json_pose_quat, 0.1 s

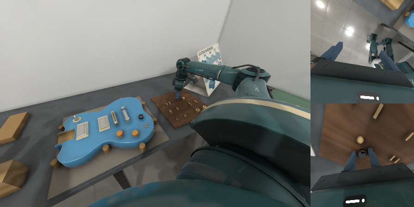R 408 -567 15, 0 0 -100, -45 89 0, 35. L 279 369 339, 0 0 -100, 0 -100 0, 110. Base. Head -43 39. Camera 91 -59 420, 56 -53 -63, -69 -73 0
{"right": {"position": [0.408, -0.567, 0.015], "rotation": [0.002, -0.232, 0.973, 0.001], "gripper": 0.035}, "left": {"position": [0.279, 0.369, 0.339], "rotation": [0.000, -1.000, 0.000, 0.000], "gripper": 0.110}, "base": [0.000, 0.000, 0.000], "head": [-0.758, 0.682]}

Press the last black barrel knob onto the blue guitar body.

{"right": {"rotation": [0.003, -0.232, 0.973, 0.002], "gripper": 0.001}, "head": [-0.757, 0.682]}
